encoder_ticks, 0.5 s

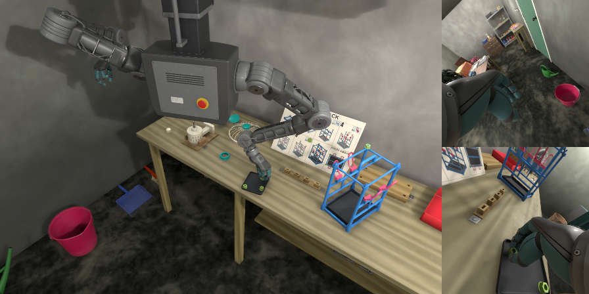R joints 30 54 -109 123 -146 98 29, 89 -286 29, 1 0 -100, -45 -89 0, 11, tips 15 34 124, 24 59 125, 7 60 125, -10 41 57. L joints 43 144 -54 140 108 -101 166, 113 522 453, -1 1 -100, 95 -30 -1, 26, tips 15 -26 124, 24 -68 126, 6 -67 125, -10 -40 66. Torso joints 515. Base. Camera -968 -420 1078, 74 25 -63, 29 -96 -3
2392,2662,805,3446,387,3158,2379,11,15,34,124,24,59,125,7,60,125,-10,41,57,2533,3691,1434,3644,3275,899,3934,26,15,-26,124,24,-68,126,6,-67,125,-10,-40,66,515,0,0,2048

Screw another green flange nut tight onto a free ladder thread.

2446,2848,805,3568,377,3138,2293,0,16,43,121,23,54,123,6,55,123,-10,43,55,2533,3691,1434,3643,3275,899,3934,27,15,-25,124,24,-68,126,6,-68,125,-10,-41,65,515,0,0,2048
